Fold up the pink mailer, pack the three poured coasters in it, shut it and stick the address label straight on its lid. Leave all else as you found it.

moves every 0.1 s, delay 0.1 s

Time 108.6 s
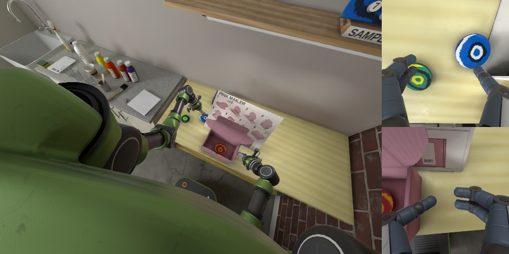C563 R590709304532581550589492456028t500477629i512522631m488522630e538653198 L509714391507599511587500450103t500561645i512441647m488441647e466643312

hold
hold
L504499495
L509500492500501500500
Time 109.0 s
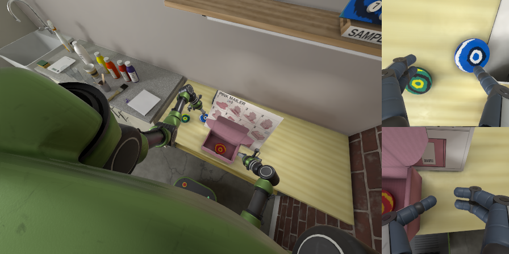C562 R590709304532581550589492456028t500477629i512522631m488522630e538653198 L510714393507599512587500450103t500561645i512441647m488441647e467643313

L513500488
L514499487500502500500
L515499486500502500500
L514499486500502500500
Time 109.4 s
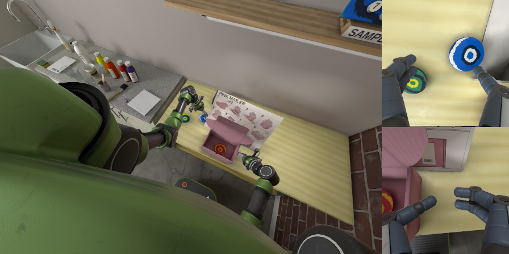C563 R590709304532581550589492456028t500477629i512522631m488522630e538653198 L513714390507599512586500449103t500561645i512441647m488441647e468644311

L514499487500502500500
L515499487
L515499487500502500500t500501500
L515499487
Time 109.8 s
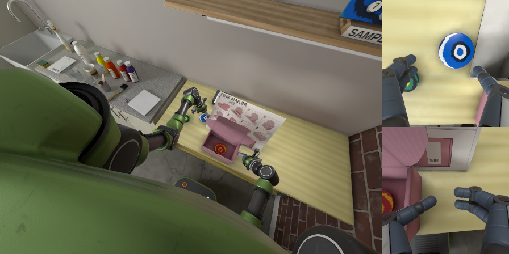C562 R591709304532581550589492456028t500477629i512522631m488522630e538653198 L518714386507599512585500447103t500560645i512441647m488441647e469645309

L514499486500502500500
L513499488
L507497495499494500500t500501500
L501494504498487500500t500502500
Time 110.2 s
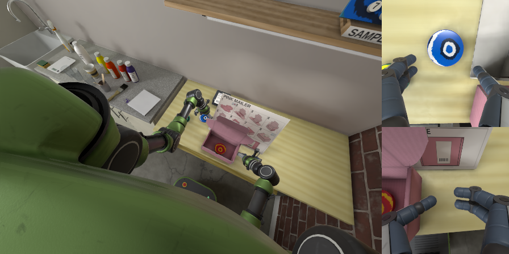C562 R590709304532581550589492456028t500477629i512522631m488522630e538653198 L523714382507599511584500446103t500561646i512441647m488441647e470646306

L495492511498480501500
L493492513498478501500t500501500
L492492514498478501500t500499500
L492492512497479501500
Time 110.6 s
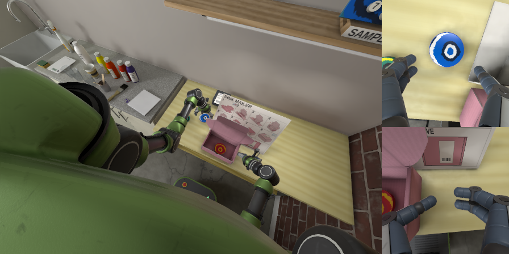C562 R590709304532581550589492456028t500477629i512522631m488522630e538653198 L523712384504599510592500461105t500562646i512441647m488441647e470646306

L495494509498485500500
L497496504
L499498501500497500500
hold
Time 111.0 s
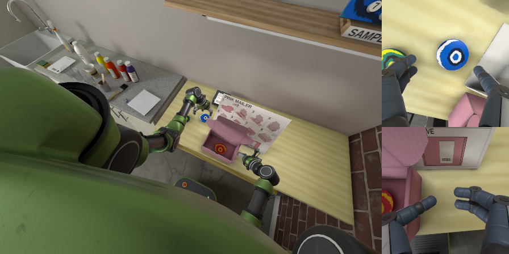C562 R590709304532581550589492456028t500477629i512522631m488522630e538653198 L521711387502600508598500479104t500561646i512441647m488441647e470645307

hold
hold
L505511500499493500500
L511523501497487501500t500496500i500503500m500503500
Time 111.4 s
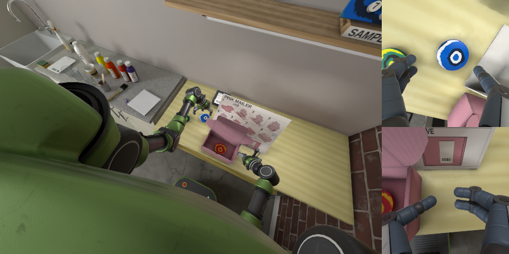C562 R590709304532581550589492456028t500477629i512522631m488522630e538653198 L521710388502600508598500481104t500561646i512441647m488441647e470645307

L514532501496484501500
L513533501496486501500t500497500
L508530500498490500500t500498500
L504525499t500492501i500506501m500506501
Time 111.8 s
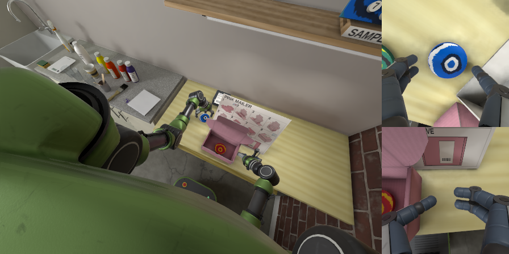C562 R590709304532581550589492456028t500477629i512522631m488522630e538653198 L524719388500600504600500495098t500558646i512443647m488443647e472643310

L501516499t500498500i500501500m500501500
Lt500493500i500506500m500506500
Lt500501499i500501499m500501499
Lt500496500i500503500m500504500
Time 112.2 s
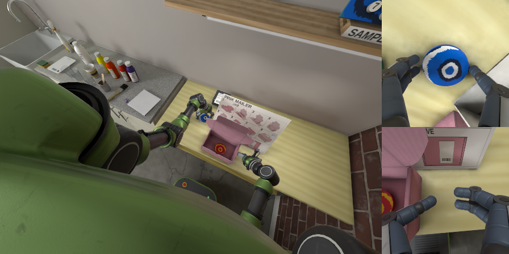C562 R590709304532581550589492456028t500477629i512522631m488522630e538653198 L526725388500600503600500500090t500553646i512446647m488446647e474642312

Lt500489500i500508500m500510501
Lt500482499i500513500m500515500
Lt500483499i500513500m500516500
Lt500484498i500515499m500516499
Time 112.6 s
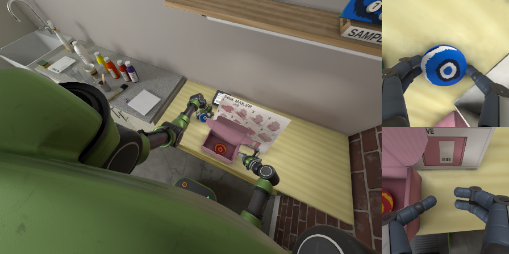C562 R591709304532581550589492456028t500477629i512522631m488522630e538653199 L526725389500600504600500500077t500545645i512452647m488450646e474642312

Li500516499m500516500
hold
Lm500515500
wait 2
L497491497
L492481496500501499500
L478469494501503499500
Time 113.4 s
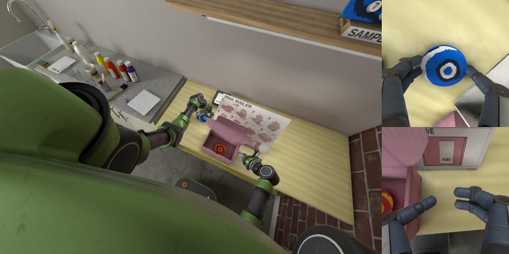C562 R590709304532581550589492456028t500477629i512522631m488522630e538653198 L525725388499600503600501500076t500545645i512452647m488451646e474642312

L463463491502504500500
L452461487502506500500
L448462483502507500500
L451466473502509500500
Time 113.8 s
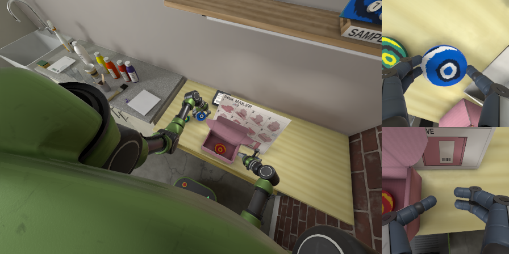C563 R590709304532581550589492456028t500477629i512522631m488522630e538653198 L518716386500600505600500497076t500545645i512453647m488451646e467647303

L455471461502511500500
L462478447502514500500
L469484438502516500500
L478488433501517500500
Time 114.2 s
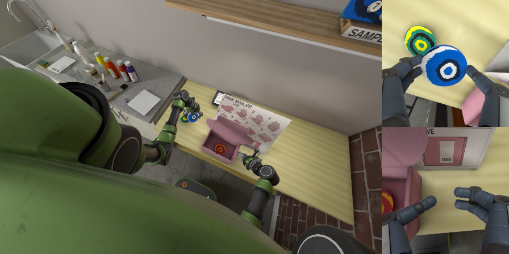C562 R591709304532581550589492456028t500477629i512522631m488522630e538653198 L501705375502600508599499484076t500545645i512453647m488451646e460653290

L488490432501516500500
L505493435500515500500
L523496441500513501500
L539499451499510501500
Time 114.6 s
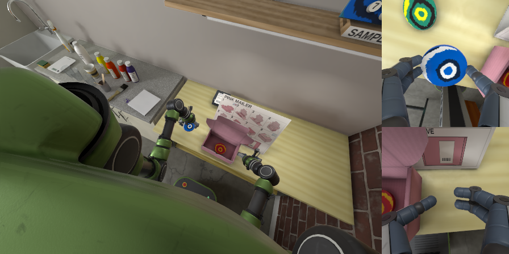C562 R591709304532581550589492456028t500477629i512522631m488522630e538653199 L496701354504599510594500467076t500545645i512453647m488451646e455656272

L549501460499507501500
L555502465498506500500
L558503468498505500500
L559503469498505499500
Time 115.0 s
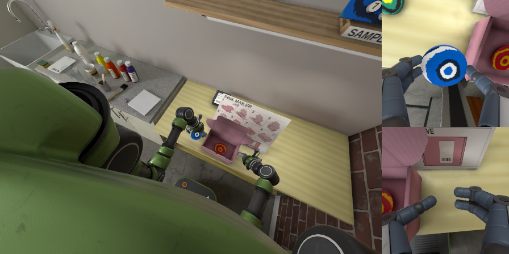C562 R591709304532581550589492456028t500477629i512522631m488522630e538653199 L510701340503600509590501457076t500545645i512453647m488451646e453656266

L559503469499505499500
L559502469499505499500
L556502470499504500500
L540501478499503500500
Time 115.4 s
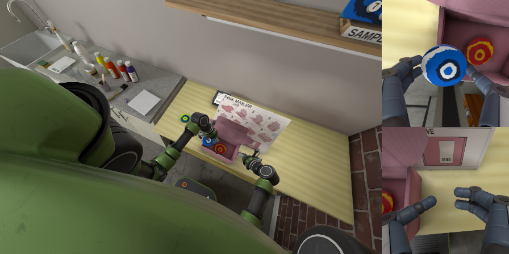C562 R591709304532581550589492456028t500477629i512522631m488522630e538653199 L529702329503600507588501452076t500545645i512453647m488451646e455656269

hold
L507499495
hold
hold
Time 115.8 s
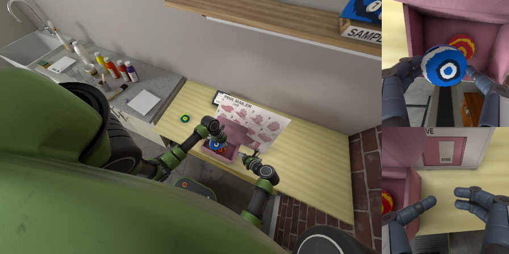C562 R590709304532581550589492456028t500477629i512522631m488522630e538653199 L539703324503600506587501450076t500545645i512453647m488451646e458655272

hold
L510504496500501499500
L521510492501501499500
L528518490
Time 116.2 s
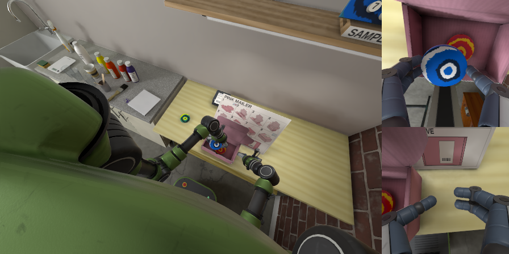C562 R591709304532581550589492456028t500477629i512522631m488522630e538653199 L540703324503600506586500450076t500545645i512453647m488451646e459655272

L527525491501501499500
L519534496
L511541500
L504538503
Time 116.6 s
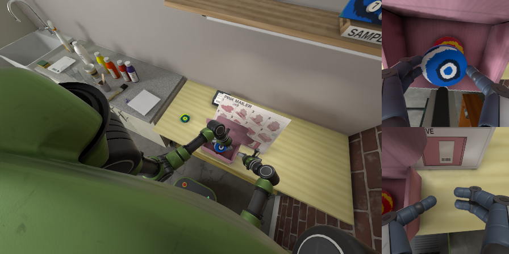C562 R590709304532581550589492456028t500477629i512522631m488522630e538653199 L548709321504600507586500449076t500545645i512453647m488451646e462655274

L501530502t500488499i500511500m500510500
L499518501t500496500i500504500m500504500
Lt500501500i500499500m500499500
Lt500502500i500498500m500498500
